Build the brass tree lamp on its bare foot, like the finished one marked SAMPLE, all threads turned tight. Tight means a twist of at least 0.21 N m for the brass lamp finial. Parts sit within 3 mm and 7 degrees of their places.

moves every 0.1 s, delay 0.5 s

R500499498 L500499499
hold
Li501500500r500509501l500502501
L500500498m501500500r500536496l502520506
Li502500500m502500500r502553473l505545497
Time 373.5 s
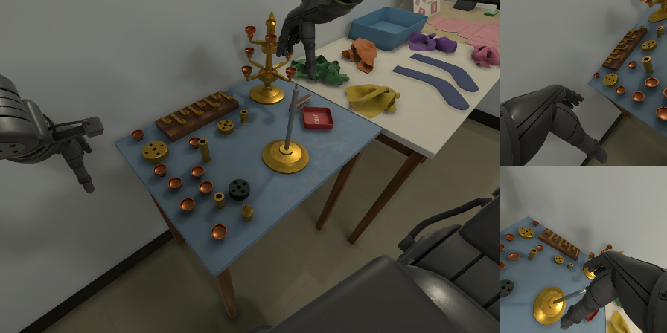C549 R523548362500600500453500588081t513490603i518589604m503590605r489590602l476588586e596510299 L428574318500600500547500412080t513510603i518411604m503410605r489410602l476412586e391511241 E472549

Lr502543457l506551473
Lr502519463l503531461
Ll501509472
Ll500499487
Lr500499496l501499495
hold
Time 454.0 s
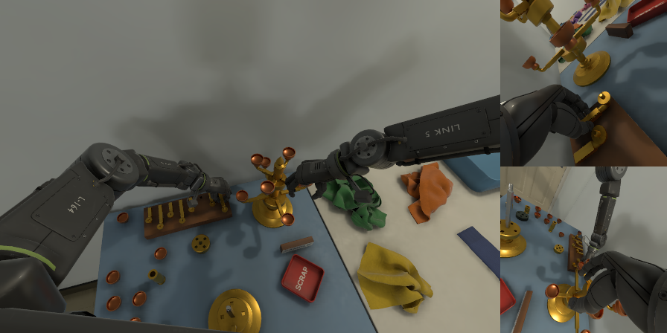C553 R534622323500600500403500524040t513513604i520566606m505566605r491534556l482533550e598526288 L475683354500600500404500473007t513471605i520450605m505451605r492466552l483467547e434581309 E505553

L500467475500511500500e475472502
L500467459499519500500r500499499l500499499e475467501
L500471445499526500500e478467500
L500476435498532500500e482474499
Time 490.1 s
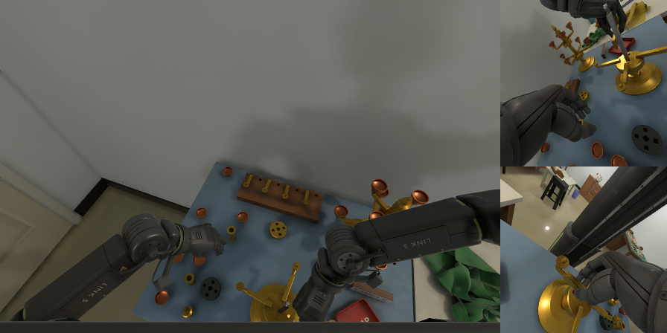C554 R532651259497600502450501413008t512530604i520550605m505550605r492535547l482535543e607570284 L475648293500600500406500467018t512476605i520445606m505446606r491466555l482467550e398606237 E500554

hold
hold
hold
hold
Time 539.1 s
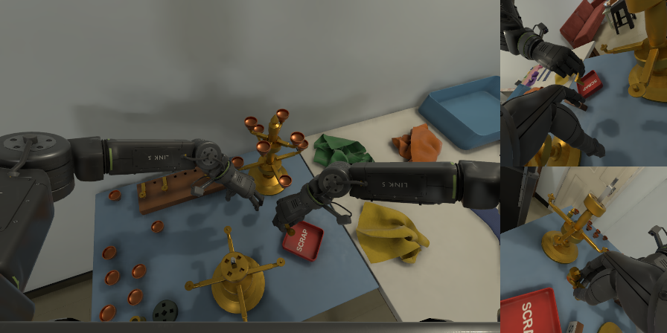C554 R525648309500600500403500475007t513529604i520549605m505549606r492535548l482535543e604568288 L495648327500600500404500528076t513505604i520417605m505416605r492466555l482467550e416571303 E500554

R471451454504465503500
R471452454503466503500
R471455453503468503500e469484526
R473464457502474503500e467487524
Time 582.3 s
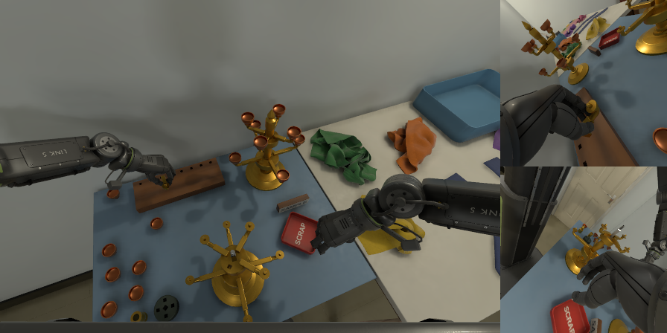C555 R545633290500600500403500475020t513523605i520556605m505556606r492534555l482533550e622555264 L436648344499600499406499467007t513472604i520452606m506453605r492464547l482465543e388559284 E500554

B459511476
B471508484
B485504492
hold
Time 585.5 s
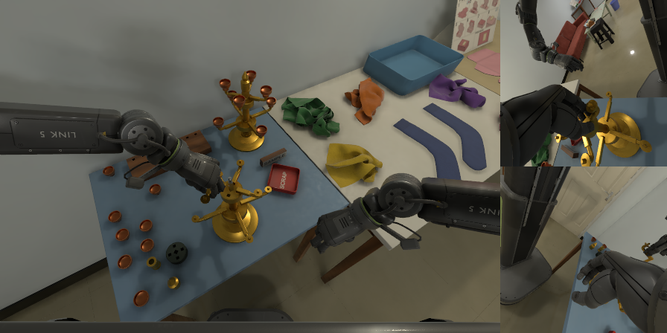C554 R545633291500600500403500475020t513523605i520556605m505556606r492534555l482533550e622556264 L479613317503599511404500529007t513472604i520451606m506453605r492464547l482465543e392541292 E500554

hold
hold
hold
hold
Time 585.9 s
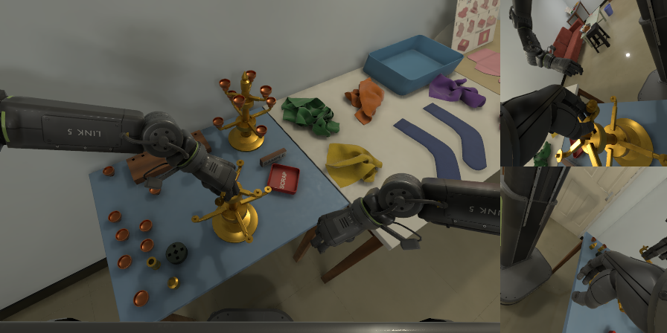C554 R545633291500600500403500475020t513523605i520556605m505556606r492534555l482533550e622556264 L485616316504599512406500534007t513472604i520451606m506453605r492464547l482465543e398542297 E500554

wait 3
L499498498499504499500
L499497498498508498500
L499497497497511497500
L499497497497511497500
L499499498498508498500
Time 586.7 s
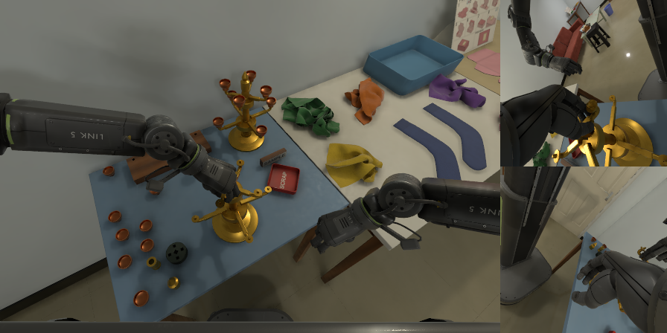C554 R545633291500600500403500475020t513523605i520556605m505556606r492534555l482533550e622556264 L485617316504599512406500534007t513472604i520451606m506453605r492464547l482465543e399543298 E500554

L499501498499505499500
hold
hold
hold
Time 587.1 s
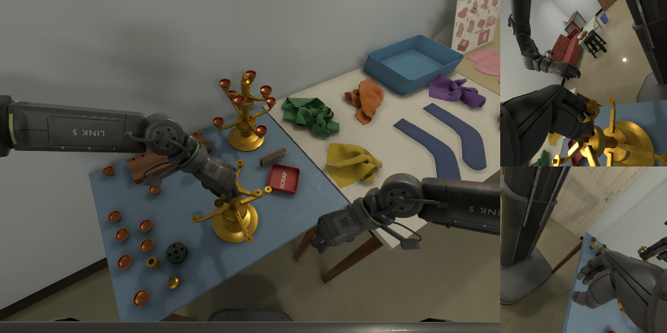C554 R545633291500600500403500475020t513523605i520556605m505556606r492534555l482533550e622556264 L485617316507599509409503541007t513472604i520451606m506453605r492464547l482465543e399545298 E500554

hold
hold
hold
hold
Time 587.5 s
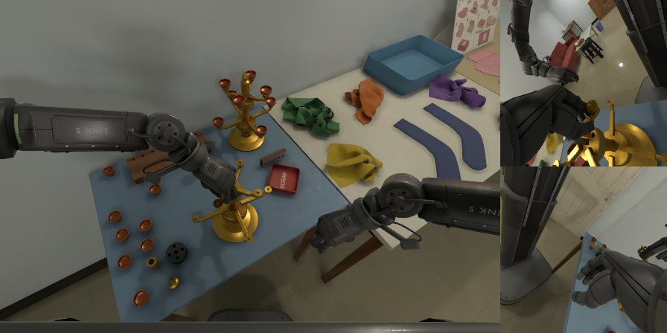C554 R545633291500600500403500475020t513523605i520556605m505556606r492534555l482533550e622556264 L485617316509599507412505546007t513472604i520451606m506453605r492464547l482465543e399547298 E500554

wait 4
L499500499
L499501499500499500500
L499502499
L499503499
L499504499
L499505499
L500505499
L500504499
L500503499
hold
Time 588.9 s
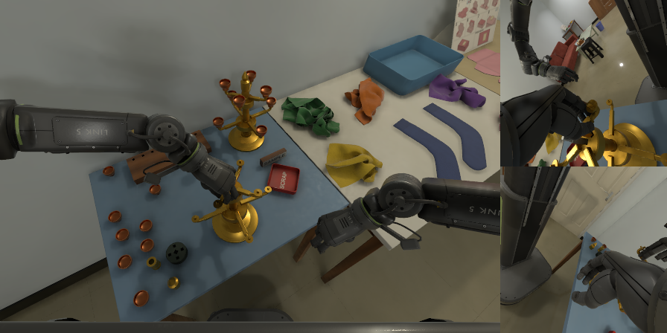C554 R545633291500600500403500475020t513523605i520556605m505556606r492534555l482533550e622556264 L485618316509599507411505546007t513472604i520451606m506453605r492464547l482465543e399547298 E500554

hold
hold
hold
hold
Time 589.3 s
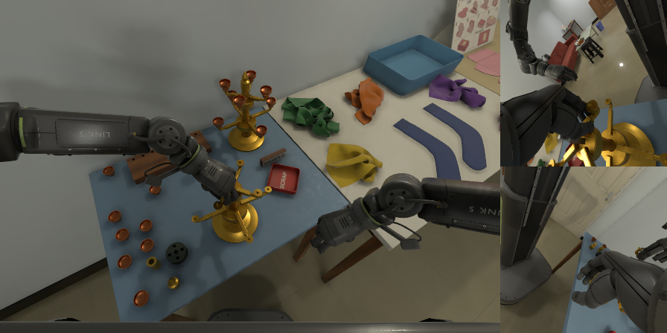C554 R545633291500600500403500475020t513523605i520556605m505556606r492534555l482533550e622556264 L485619316509599507411505546007t513472604i520451606m506453605r492464547l482465543e399548298 E500554

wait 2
L499504498
L499508498499500500500
L499511498
L500511499
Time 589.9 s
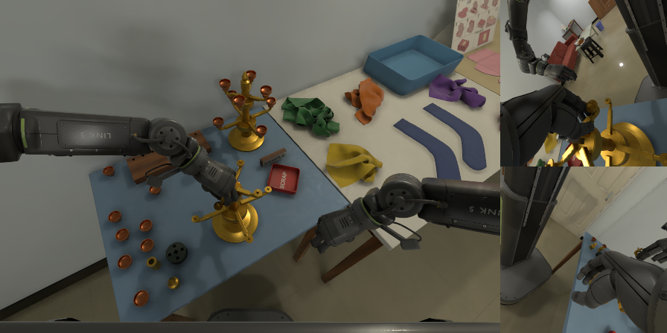C554 R545633291500600500403500475020t513523605i520556605m505556606r492534555l482533550e622556264 L485620316509599507411505546007t513472604i520451606m506453605r492464547l482465543e399548298 E500554

L500508499
hold
hold
hold
hold
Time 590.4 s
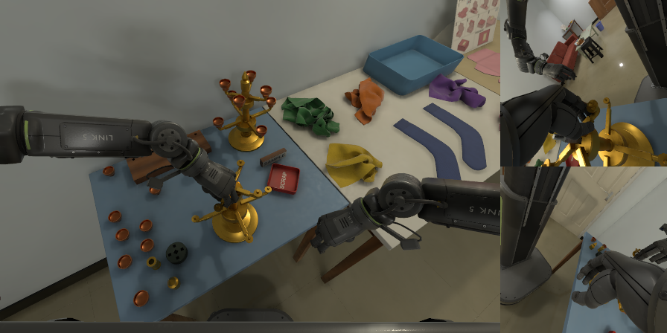C554 R545633291500600500403500475020t513523605i520556605m505556606r492534555l482533550e622556264 L484622315509599506411505546007t513472604i520452606m506453605r492464547l482465543e399550298 E500554

hold
hold
hold
hold
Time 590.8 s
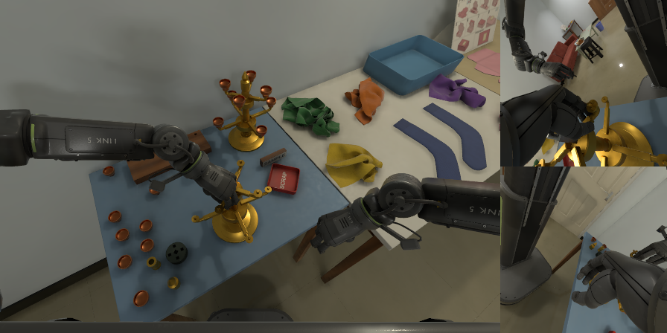C554 R545633291500600500403500475020t513523605i520556605m505556606r492534555l482533550e622556264 L485624315509599506411505546007t513472604i520451606m506453605r492464547l482465543e400551298 E500554

hold
Lt501488497i499506498m499505498
Lt500494499i500503499m500502499
Lt500500499i500499500m501500500
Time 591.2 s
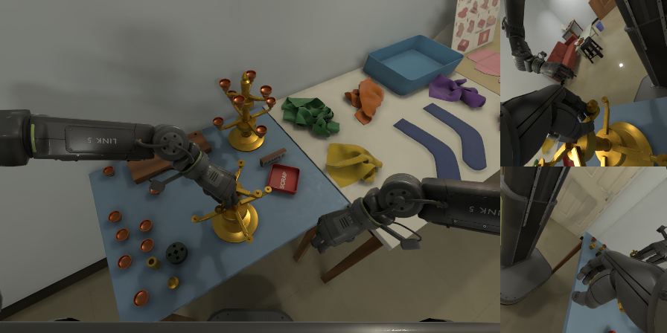C554 R545633291500600500403500475020t513523605i520556605m505556606r492534555l482533550e622556264 L485624315509599506411505546007t513472604i520451606m506453605r492464547l482465543e400551298 E500554

Lt500501500m500499500
Lt500502500i499498500m500498500
Lt500502500i500498500m500498500
Lt500503500i500497500m500497500
Lt500504500i500494500m500494500r500501503l500501503
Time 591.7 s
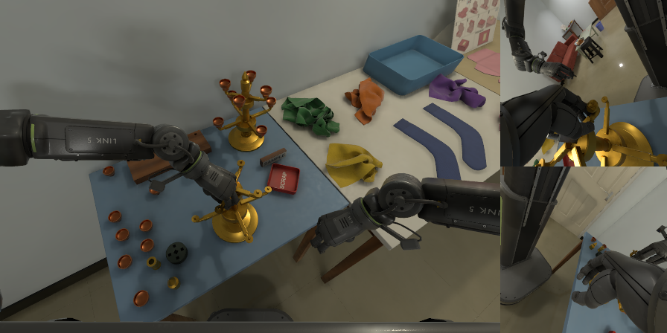C554 R545633291500600500403500475020t513523605i520556605m505556606r492534555l482533550e622556264 L485624316509599506411505546008t513472605i520451606m506452605r492464547l482465543e400551298 E500554

Lt500502500i500496500
Lr500502504l501502503
Li500500499r500501505l501501504
hold
hold
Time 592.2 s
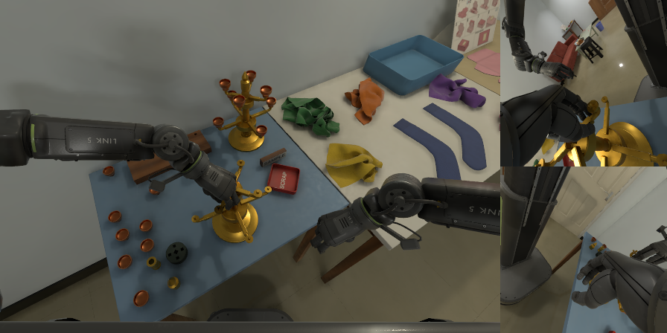C554 R545633291500600500403500475020t513523605i520556605m505556606r492534555l482533550e622556264 L485624316509599506411505546014t513475605i520448606m506449606r492464547l482465543e400551298 E500554

Lr500500501l500500501
Lr500500501l500500501
L499496499
L499491499
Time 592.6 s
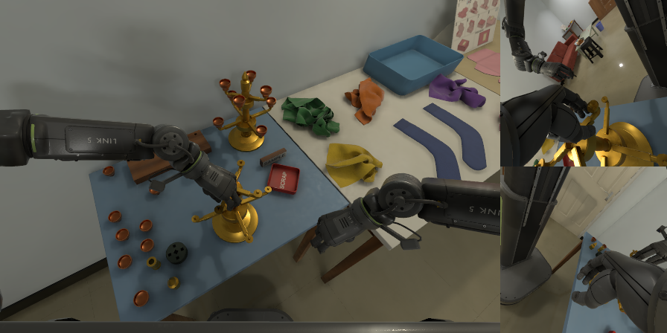C554 R545633291500600500403500475020t513523605i520556605m505556606r492534555l482533550e622556264 L485624315509599506411505546020t513478605i520444606m506444606r492467552l482467547e400551298 E500554

L499487498
L499484498
L499486498
hold
hold
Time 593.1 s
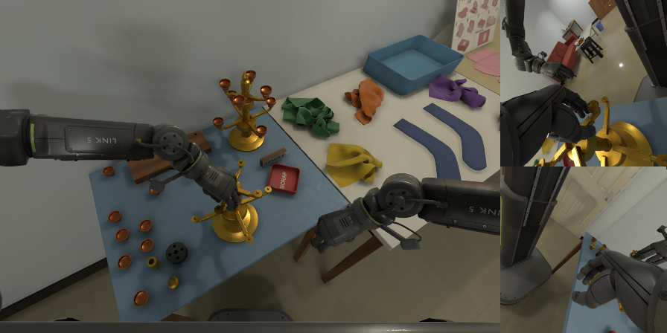C554 R545633291500600500403500475020t513523605i520556605m505556606r492534555l482533550e622556264 L484624315509599506411505546020t513478605i520445605m506444606r492466555l482467550e400551298 E500554

hold
L500499499
hold
L499497499t500503500i500496500m499497500
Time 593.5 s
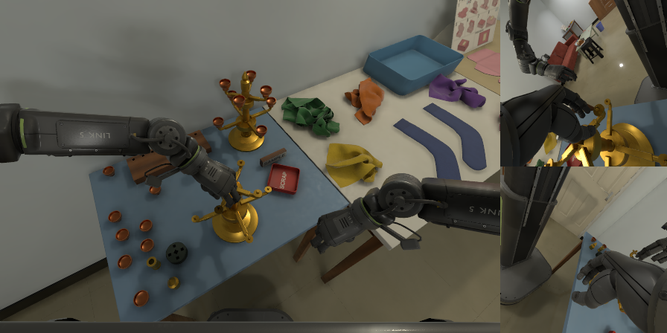C554 R545633291500600500403500475020t513523605i520556605m505556606r492534555l482533550e622556264 L484619315509599506411505546020t513478605i520445605m506444606r492466555l482467550e399549298 E500554

L497490499t500508500i500491500m499491500
L492484501t500511500i500489500m500489500
L479485505500498500500e487491489
L465493508499497501500
L454509507499495502500
L450525502498494502500
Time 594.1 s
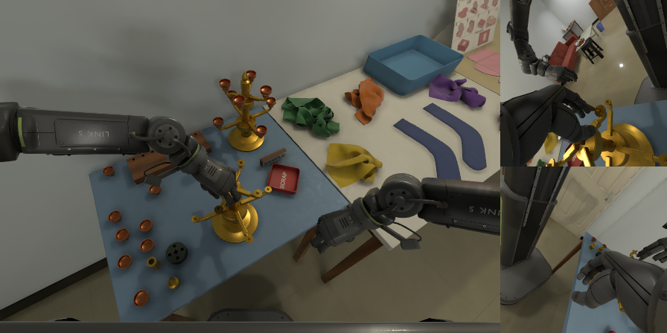C554 R545633291500600500403500475020t513523605i520556605m505556606r492534555l482533550e622556264 L484619315509599506411505546022t513478605i520444605m506444606r492466555l482467550e399548298 E500554

L452539494498493503500
L457546485498493503500
L463551477498492503500
L466552472497492503500
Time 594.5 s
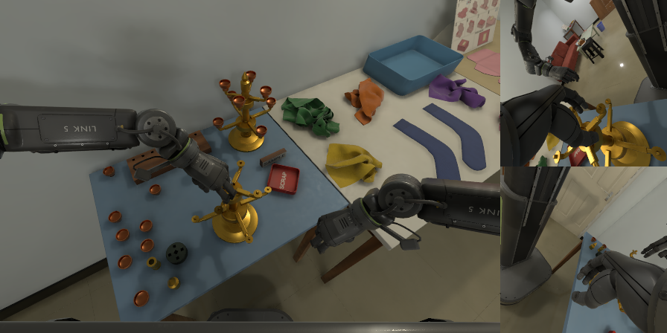C554 R545634291500600500403500475020t513523605i520556605m505556606r492534555l482533550e622556265 L479615317509599506411505544042t513488605i520433605m506433606r492466555l482467550e395546294 E500554

L466550469497492503500
L464547467498493503500
L459541465498493503500
L455535464498495503500
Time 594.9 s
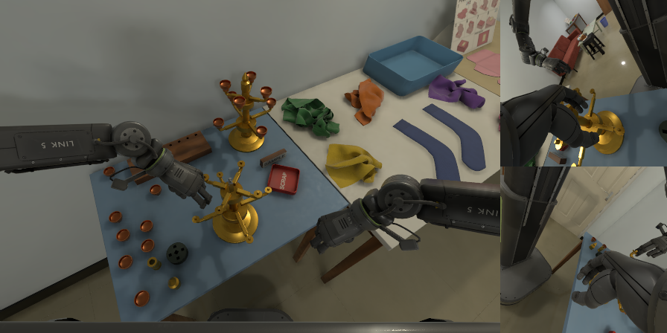C554 R545634291500600500403500475020t513523605i520556605m505556606r492534555l482533550e623556265 L464626317506600505407504538043t513489605i520433605m506433606r492466555l482467550e388551287 E500554

L452530463
L453528466
L461529472500499500500
L472531481
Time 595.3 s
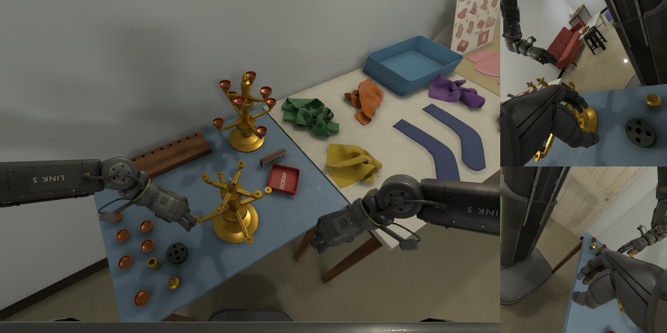C554 R545634291500600500403500475020t513523605i520556605m505556606r492534555l482533550e622556265 L453642308503600502404502529043t513489605i520433605m506433606r492466555l482467550e383557279 E500554

L485529489
L493524495
L498515498
hold
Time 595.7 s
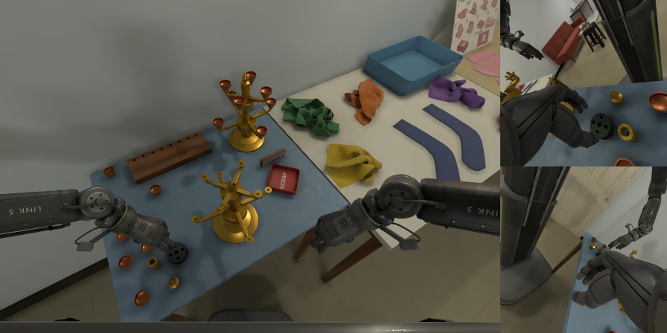C554 R545634292500600500403500475020t513523605i520556605m505556606r492534555l482533550e623556265 L438653297500600500403500525043t513489605i520433605m506433606r492466555l482467550e377559268 E500554

hold
hold
hold
hold
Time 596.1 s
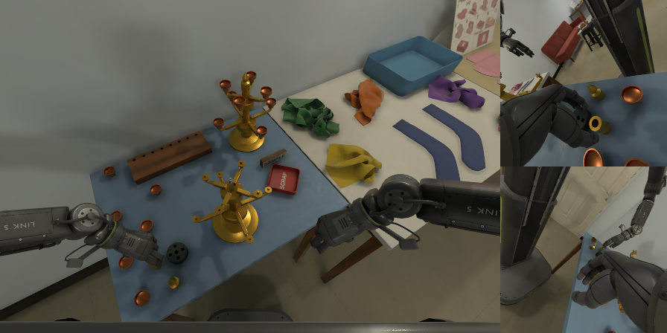C554 R545634292500600500403500475020t513523605i520556605m505556606r492534555l482533550e623556265 L431662293501600500403501525043t513489605i520433605m506433606r492466555l482467550e377562266 E500554

hold
hold
hold
L501505499
L501510499
